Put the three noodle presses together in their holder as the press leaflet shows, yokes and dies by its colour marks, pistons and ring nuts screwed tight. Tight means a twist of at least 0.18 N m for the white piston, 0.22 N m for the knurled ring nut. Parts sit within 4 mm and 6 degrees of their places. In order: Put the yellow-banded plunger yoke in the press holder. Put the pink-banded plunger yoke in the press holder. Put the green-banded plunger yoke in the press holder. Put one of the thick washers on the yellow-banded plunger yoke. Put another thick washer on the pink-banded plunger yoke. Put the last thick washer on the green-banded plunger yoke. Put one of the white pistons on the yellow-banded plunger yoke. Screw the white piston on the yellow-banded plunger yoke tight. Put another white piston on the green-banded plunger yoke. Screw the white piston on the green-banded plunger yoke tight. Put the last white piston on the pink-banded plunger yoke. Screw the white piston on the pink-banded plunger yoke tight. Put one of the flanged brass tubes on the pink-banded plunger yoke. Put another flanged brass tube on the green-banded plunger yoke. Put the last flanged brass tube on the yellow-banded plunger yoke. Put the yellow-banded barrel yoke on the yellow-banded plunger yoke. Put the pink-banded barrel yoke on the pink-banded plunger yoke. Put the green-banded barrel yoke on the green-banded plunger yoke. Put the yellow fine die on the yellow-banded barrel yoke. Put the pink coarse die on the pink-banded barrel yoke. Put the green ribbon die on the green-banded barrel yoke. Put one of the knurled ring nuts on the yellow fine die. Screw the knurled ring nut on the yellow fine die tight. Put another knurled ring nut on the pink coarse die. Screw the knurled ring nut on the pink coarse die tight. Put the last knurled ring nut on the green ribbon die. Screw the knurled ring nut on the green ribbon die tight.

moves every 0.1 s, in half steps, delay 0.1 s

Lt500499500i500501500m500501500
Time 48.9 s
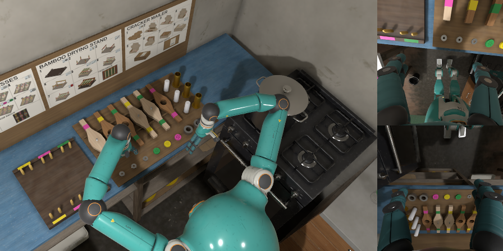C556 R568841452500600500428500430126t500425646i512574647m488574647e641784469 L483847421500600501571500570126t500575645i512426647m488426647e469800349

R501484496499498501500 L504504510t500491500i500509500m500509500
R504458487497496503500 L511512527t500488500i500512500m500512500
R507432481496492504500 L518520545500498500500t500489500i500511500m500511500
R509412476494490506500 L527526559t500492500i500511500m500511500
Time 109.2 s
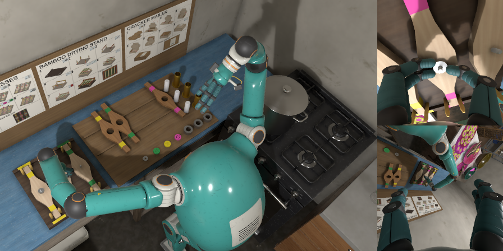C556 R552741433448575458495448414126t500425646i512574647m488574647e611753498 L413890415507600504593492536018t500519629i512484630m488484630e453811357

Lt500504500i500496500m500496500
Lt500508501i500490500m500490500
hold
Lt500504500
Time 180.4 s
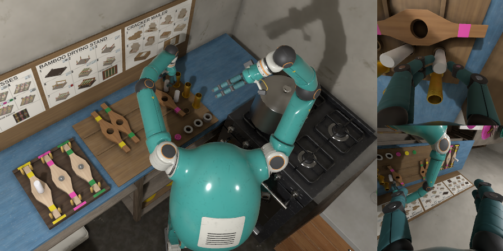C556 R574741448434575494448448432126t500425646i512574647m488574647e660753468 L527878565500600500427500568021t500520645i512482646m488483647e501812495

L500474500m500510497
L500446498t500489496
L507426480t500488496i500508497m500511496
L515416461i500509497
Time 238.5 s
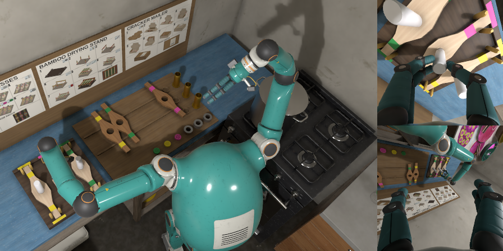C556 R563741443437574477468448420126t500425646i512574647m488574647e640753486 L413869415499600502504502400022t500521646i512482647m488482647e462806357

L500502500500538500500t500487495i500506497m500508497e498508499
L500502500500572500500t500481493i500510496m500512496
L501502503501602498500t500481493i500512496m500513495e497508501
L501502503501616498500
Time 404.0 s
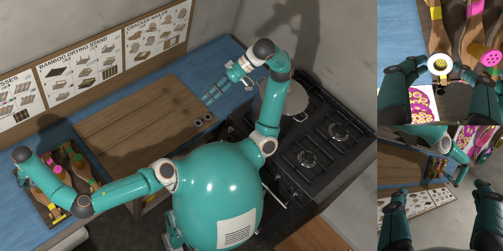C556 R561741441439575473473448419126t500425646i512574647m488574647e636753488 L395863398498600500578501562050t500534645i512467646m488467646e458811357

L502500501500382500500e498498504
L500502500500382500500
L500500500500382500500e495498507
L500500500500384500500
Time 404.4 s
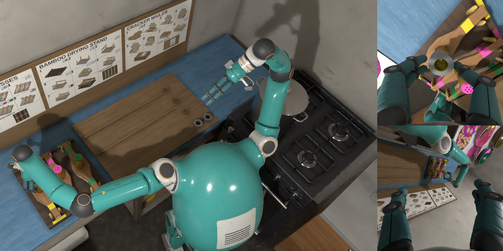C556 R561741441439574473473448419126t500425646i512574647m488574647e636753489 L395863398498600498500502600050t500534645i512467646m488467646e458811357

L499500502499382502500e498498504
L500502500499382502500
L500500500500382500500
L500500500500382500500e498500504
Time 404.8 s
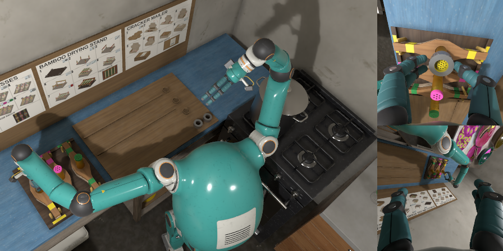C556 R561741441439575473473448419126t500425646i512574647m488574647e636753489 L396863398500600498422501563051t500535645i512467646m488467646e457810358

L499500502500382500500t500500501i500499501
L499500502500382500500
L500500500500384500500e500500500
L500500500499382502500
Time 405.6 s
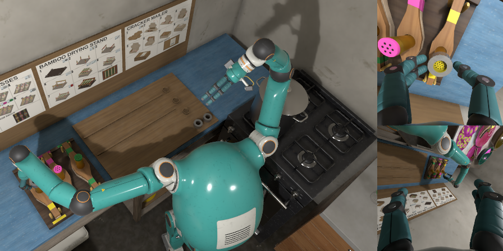C556 R561741441439574473473448419126t500425646i512574647m488574647e636753489 L395863398502600501456502410051t500535646i512466647m488467646e457809359

L500500500500392500500
L500500500500410500500
L500500500500446500500
hold
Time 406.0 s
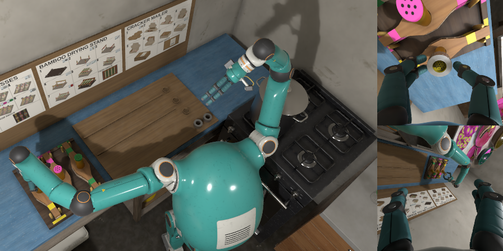C556 R561741441439575473473448419126t500425646i512574647m488574647e636753489 L395863398501600502528501404051t500535646i512466647m488467646e458808358

hold
hold
Lt500494499i500506499m500505500
hold
Lt500494500i500505500
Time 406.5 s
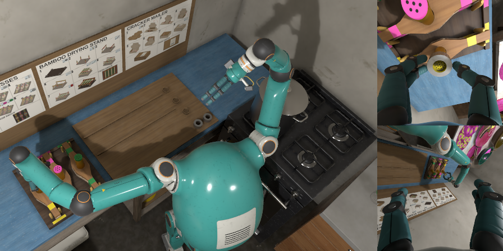C556 R561741441439575473473448419126t500425646i512574647m488574647e636753489 L395863398501600502531502405046t500532645i512469646m488469646e458808358

Lt500501500i500504500m500505500
Lt500496500i500502500m500503500
Lt500486496i500509498m500510498
Lt500477492i500515495m500516495
Lt500475491i500518495m500519495
L500502500500508500500t500475491i500519494m500520494
L500504500500526500500e497508501
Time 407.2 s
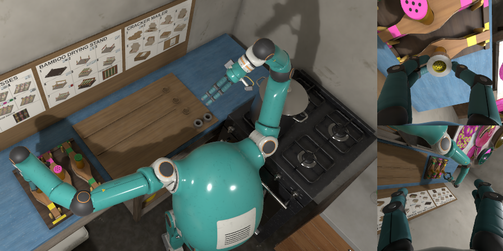C556 R561741441439575473473448419126t500425646i512574647m488574647e636753489 L395863398501600502531502405039t500528645i512472646m488472646e458808358

L500508500500556500500
L500510500500590500500i500519495
L500512500500610500500e497504503
L502512501499618497500e496506505
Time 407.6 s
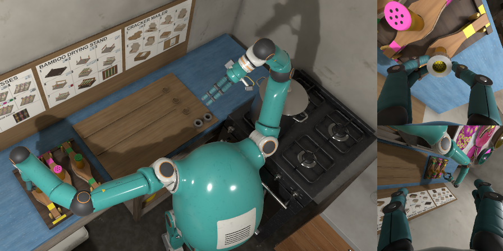C556 R561741441439574473473448419126t500425646i512574647m488574647e636753489 L395864398501600502490502401039t500528645i512473646m488472646e458809358

L502510501499620497500e496504505
L502512501500620500500e501502498
L503512499500620500500e502504496
L503510499499618497500e500504500
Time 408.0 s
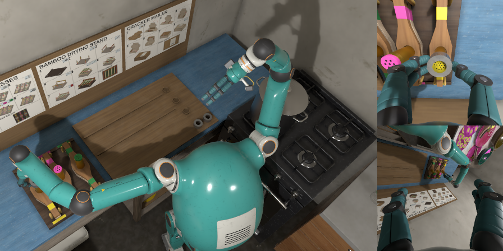C556 R561741441439574473473448419126t500425646i512574647m488574647e636753489 L395864398501600500416501446039t500528645i512473646m488472646e457809359

L503512499499620497500e501504498
L503512499499618497500e502504496
L503510497499620497500e502504496
L503512497499618497500e502508494
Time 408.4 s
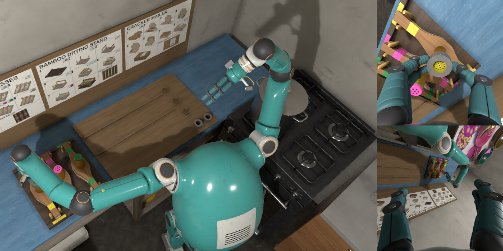C556 R561741441439574473473448419126t500425646i512574647m488574647e636753489 L395864398500600498405501531039t500528645i512473646m488473646e457810359

L504512495499618497500e502504494
L502510494499618497500e506504492
L502510494498618499500e503504493
L502510494498620499500e503504493
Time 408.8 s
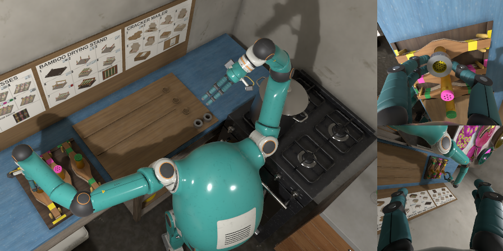C556 R561741441439574473473448419126t500425646i512574647m488574647e636753489 L395864398499600498465501594039t500528645i512473646m488472646e457811358

L500510494499618497500e502508494
L500510494499618497500e502508494
L499510493498618499500e502506494
L499510493498618499500e502502496
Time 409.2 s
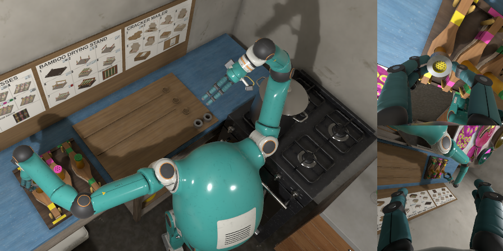C556 R561741441439574473473448419126t500425646i512574647m488574647e636753489 L396864399498600500552501586039t500528645i512473646m488472646e458812357

L498510495498618499500e501502498
L498510495498620499500e501506498
L498510495500614500500e498504499
L495510496501604498500e500504500
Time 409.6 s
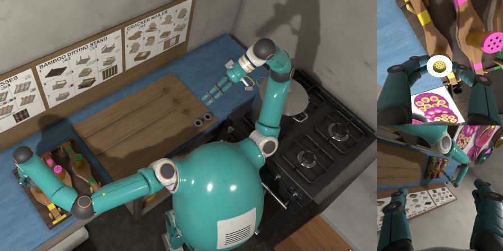C556 R561741441439574473473448419126t500425646i512574647m488574647e636753489 L396864398498600501599502513039t500528645i512473646m488472646e458812356

L495510496498574499500e499500502
L497510497498536499500e500504500
Le500502500
hold
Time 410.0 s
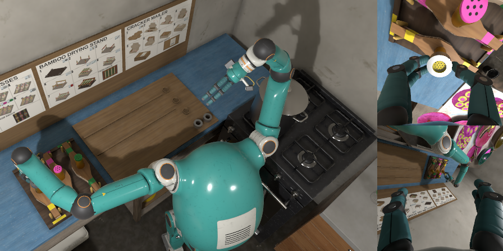C556 R561741441439574473473448419126t500425646i512574647m488574647e636753489 L396864398499600502591502459039t500528645i512473646m488472646e458813357

hold
hold
L496504498t500487497i500510498m500510498
L496498498t500499500i500501500m500501500
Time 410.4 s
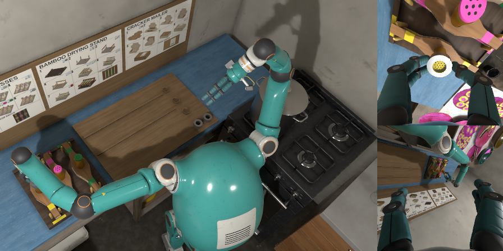C556 R561741441439574473473448419126t500425646i512574647m488574647e636753489 L396864398499600502591501459039t500528645i512473646m488472646e458813357

L498498499500498500500t500501500i500499500m500499500
L498498499499496502500t500502500i500497500m500497500
L501500498499482502500t500503500i500496500m500496500
L500500500500460500500
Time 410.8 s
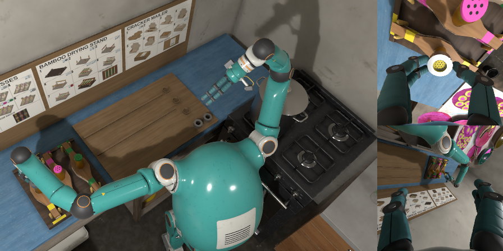C556 R561741441439575473473448419126t500425646i512574647m488574647e636753489 L395863398499600502592502462045t500532645i512470646m488470646e458812357

L500500500500428500500e503502497
L500500500500398500500t500502500i500498500
L502500501500386500500m500499500e503500497
L502500501500382500500m500499500
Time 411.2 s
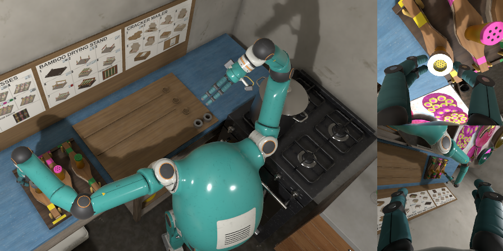C556 R561741441439575473473448419126t500425646i512574647m488574647e636753489 L395864398498600501597501522050t500534645i512468646m488468646e458812357

L500500500500382500500m500499500e499498502
L500500500499382502500
L502500501499382502500e499496502
L502502501500382500500i500499500
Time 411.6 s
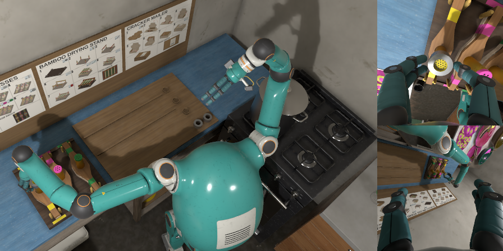C556 R561741441439575473473448419126t500425646i512574647m488574647e636753489 L395863398498600499544502590051t500535645i512467646m488467646e458811357

L500502500500382500500e498500504
L500500500499382502500
L500500500499384502500
L500500500500382500500e498498506
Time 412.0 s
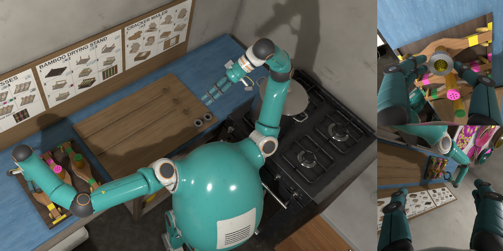C556 R561741441439575473473448419126t500425646i512574647m488574647e636753489 L396864398499600498457502590051t500535645i512466646m488467646e458811358

L499500502500382500500
L499500502500384500500e498500504
L500500500500384500500
L500500500499384502500e500498500
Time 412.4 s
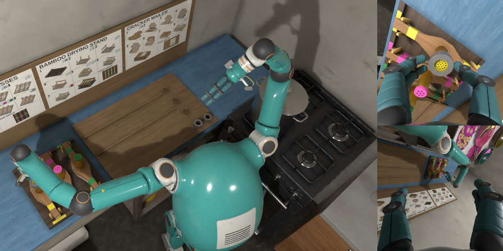C556 R561741441439575473473448419126t500425646i512574647m488574647e636753488 L396863398502600498403502523051t500535645i512466646m488467646e457810359

L499500502499382502500
L499500502500382500500e499498502
L498502499500382500500
L498502499500384500500e501502498
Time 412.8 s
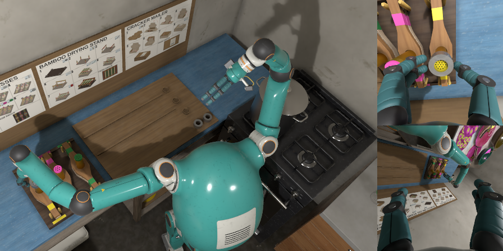C556 R561741441439574473473448419126t500425646i512574647m488574647e636753489 L395864398502600500422502438051t500535645i512466646m488467646e457809359

L500500500500382500500
L500500500500382500500
L499500497500394500500e502502496
L500500500500412500500
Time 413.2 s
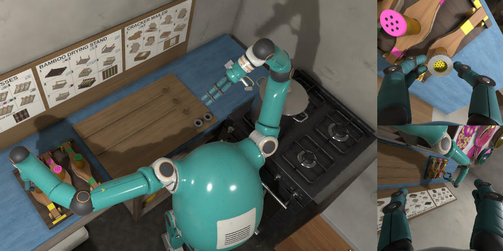C556 R561741441439575473473448419126t500425646i512574647m488574647e636753489 L395864398502600502498502400051t500535645i512466646m488467646e457808359

L500500500500448500500
L500500500500482500500
hold
hold
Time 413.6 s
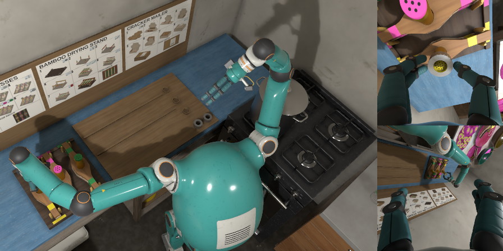C556 R561741441439574473473448419126t500425646i512574647m488574647e636753489 L395864398501600502530502405051t500535645i512466646m488467646e458809358

Lt500495500i500505500m500505500
hold
Lt500495500
Lt500501500i500504500m500505500
Lt500501500i500504500m500500501
Li500504500m500499500
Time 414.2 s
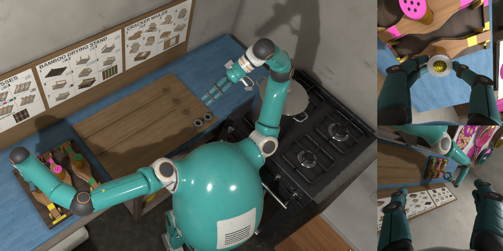C556 R561741441439575473473448419126t500425646i512574647m488574647e636753489 L395864398501600502530502405044t500532646i512471646m488471646e458809358

Lt500494499i500502500m500504499
Lt500484496i500509498m500511497
Lt500476492i500516495m500518495
Lt500475491i500519494m500519494
L500500500500508500500t500475491i500520494m500520494
L500504500500526500500t500476492
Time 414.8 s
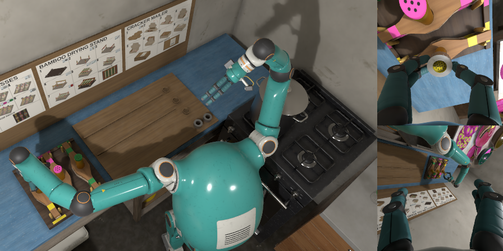C556 R561741441439575473473448419126t500425646i512574647m488574647e636753489 L395864398501600502529502404039t500529645i512473646m488473646e458809358

L500506500500556500500
L500510500500590500500e497506503
L501510503500610500500e497508503
L502510501498616499500e499504502
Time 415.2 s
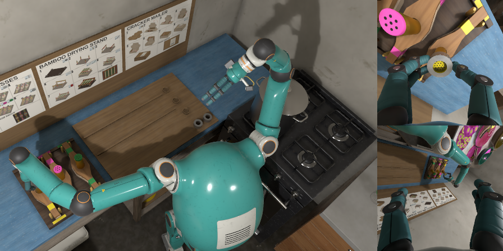C556 R561741441439574473473448419126t500425646i512574647m488574647e636753489 L395864398502600502478502402039t500529645i512473646m488473646e457809358

L502510501498620499500e499502502
L502510501500618500500e497502501
L502510501501618498500e500504500
L502510501499618497500e500504500
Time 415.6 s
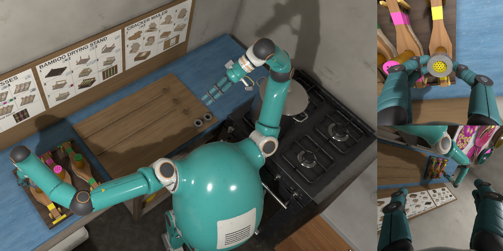C556 R561741441439574473473448419126t500425646i512574647m488574647e636753489 L395864398501600500410501456039t500529645i512473646m488473646e457809359

L503510499498618499500e502504496
L503510499498620499500e502502496
L502510496499618497500e502506496
L502510496499618497500e502506494
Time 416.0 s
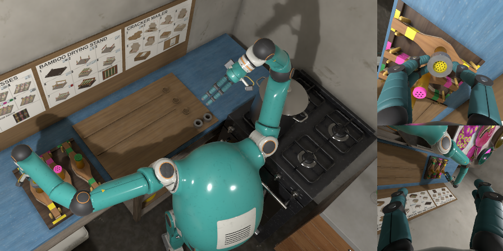C556 R561741441439574473473448419126t500425646i512574647m488574647e636753489 L395864398500600498410501543039t500529645i512473646m488473646e457810359

L502510496501618498500e503508493
L502510494501618498500e503506493
L502510494498618499500e503504493
L502510494498620499500e503504493
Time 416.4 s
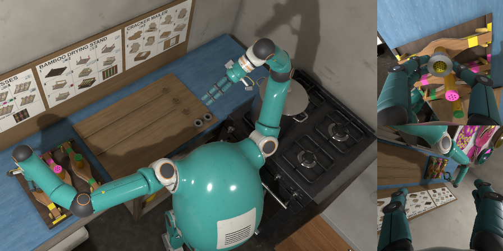C556 R561741441439574473473448419126t500425646i512574647m488574647e636753489 L395864398499600499477501597039t500529645i512473646m488473646e457811358

L500510494498618499500e503506493
L500510494499620497500e502504496
L500510496499618497500e502508496
L498510495500618500500e499506497
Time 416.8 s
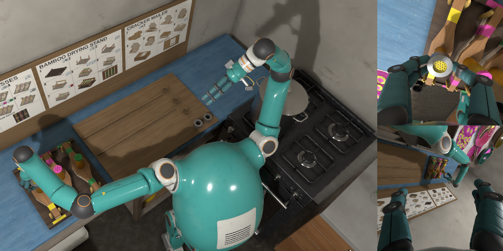C556 R561741441439574473473448419126t500425646i512574647m488574647e636753489 L395864398498600500562501578039t500529645i512473646m488473646e458812357

L498510495500618500500e502504496
L498508495498618499500e500502500
L498510495498612499500e501506498
L498510495498602499500e497504501
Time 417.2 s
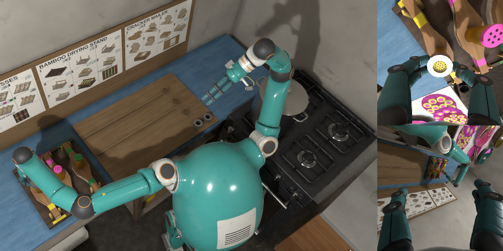C556 R561741441439574473473448419126t500425646i512574647m488574647e636753489 L395865398498600502600502501039t500529645i512473646m488473646e458813357

L498508495498574499500
L497508497500534500500
hold
hold
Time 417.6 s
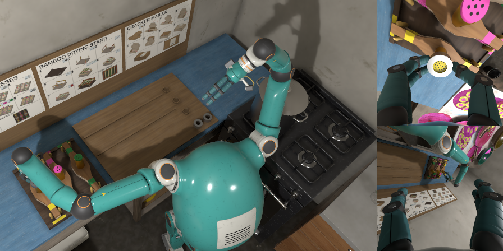C556 R561741441439574473473448419126t500425646i512574647m488574647e636753489 L395865398499600503591502459039t500529645i512473646m488473646e458813357

L498502495t500481494i500515496m500514496
L498496495t500494499i500505499m500505499
L499496497498498499500t500501500i500499500m500499500
L500498500498494499500t500502500i500498500m500498500
L500498500500482500500t500502500i500497500m500497500
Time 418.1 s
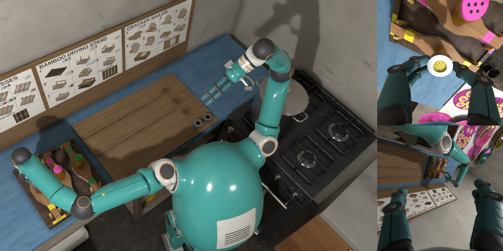C556 R561741441439575473473448419126t500425646i512574647m488574647e636753489 L395864398499600502591502459042t500531645i512472646m488472646e458813357

L500498500500462500500t500503500i500497500m500497500
L500500500500428500500e503502497
L500502500500398500500t500501500
L503502499500384500500i500498500m500498500e501502498
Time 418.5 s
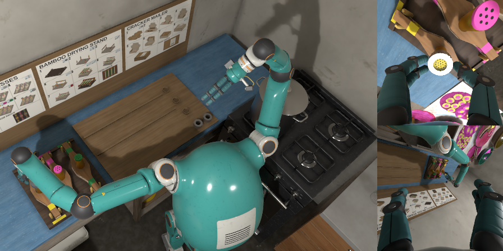C556 R561741441439574473473448419126t500425646i512574647m488574647e636753489 L395864398499600502599502490048t500534645i512469646m488469646e458812357

L502500501499382502500t500501500i500498500
L500500500499384502500i500498500m500498500e499496502
L500500500500382500500
L502500501502382501500e500502500
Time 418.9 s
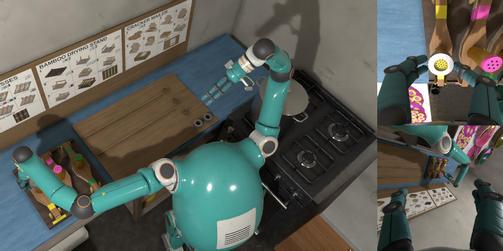C556 R561741441439575473473448419126t500425646i512574647m488574647e636753489 L395864398498600499571502571050t500535645i512467646m488467646e458812357

L502500501499382502500
L500500500500384500500
L499500502500384500500e498496506
L499500502500382500500
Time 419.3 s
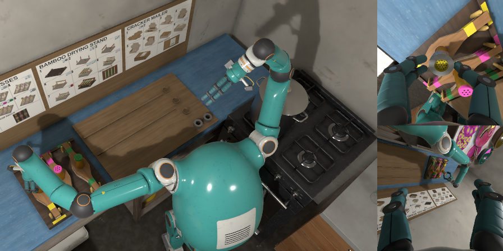C556 R561741441439575473473448419126t500425646i512574647m488574647e636753489 L396864398499600498489502599051t500535645i512467646m488467646e458811357

L500500500499382502500e499502502
L500500500499382502500
L499500502500382500500
L499500502500382500500e498496506
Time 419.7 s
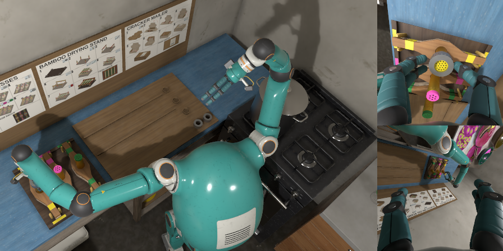C556 R561741441439575473473448419126t500425646i512574647m488574647e636753489 L396864398500600498416501553051t500535645i512467646m488467646e457810358

L499500502500382500500
L500500500500384500500e500500500
L500500500500382500500
L498502499500380500500e500498500
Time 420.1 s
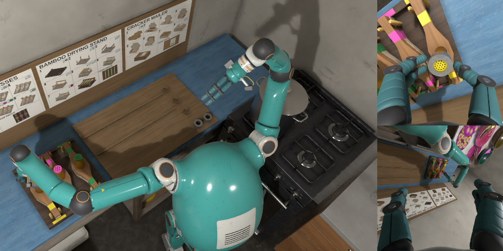C556 R561741441439575473473448419126t500425646i512574647m488574647e636753488 L395864398502600499405502468051t500535645i512467646m488467646e457810359

L498502499499382502500
L498500499499384502500e502502496
L501500498500386500500
L500500500500398500500
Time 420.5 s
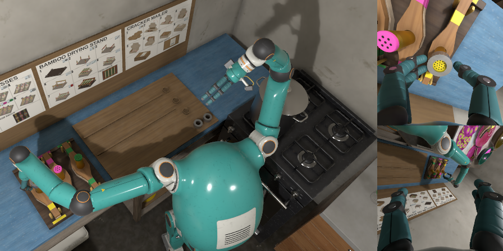C556 R561741441439574473473448419126t500425646i512574647m488574647e636753489 L395864398502600501467501406051t500535645i512467646m488467646e457809359

L500500500500418500500e501500498
L500500500500454500500
hold
L500500500500498500500
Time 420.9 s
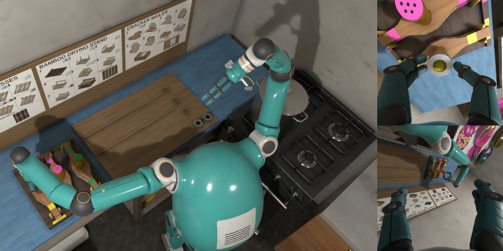C556 R561741441439574473473448419126t500425646i512574647m488574647e636753489 L395864398501600502526501403051t500535645i512467646m488467646e458809358

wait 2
Lt500496500i500503500m500504500
Lt500495500i500504500
Li500504500m500504500
Lt500495500i500504500m500504500
